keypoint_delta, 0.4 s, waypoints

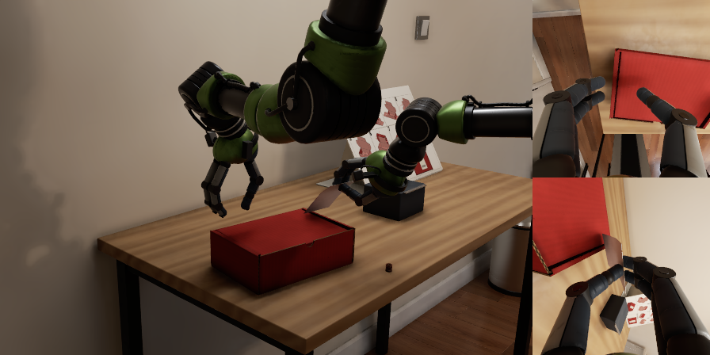R 161 343 1172, -58 41 71, -24 -91 33, 0, tips 0 -4 143, 12 6 146, -12 7 146. L -62 359 1085, -6 100 2, 78 4 62, 44, tips 0 31 145, 12 -30 147, -12 -30 147. Base. Camera 501, 0 27 96, 100 -1 0

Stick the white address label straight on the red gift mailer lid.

R406536415492449522497446515t500521487i500476486m500477487 L500500500496500498503500503t500500500i500500500m500500500 B500500500
